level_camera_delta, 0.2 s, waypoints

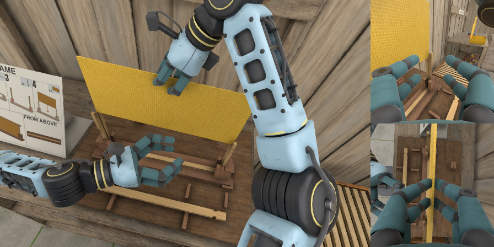R -24 285 340, -45 88 15, 16 -8 98, 0, tips 19 -6 131, 19 7 130, -19 5 130, -19 -9 130. L -1 397 222, 94 3 34, 34 0 -94, 40, tips 18 28 131, 19 -28 131, -19 -28 131, -19 28 131. Base. Camera 679, 6 78 62, 100 -7 0

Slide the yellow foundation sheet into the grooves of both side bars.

R500504500t500512495i500481490m500488494r500516492 L500500500t500500500i500500500m500499500r500500500 B500500500
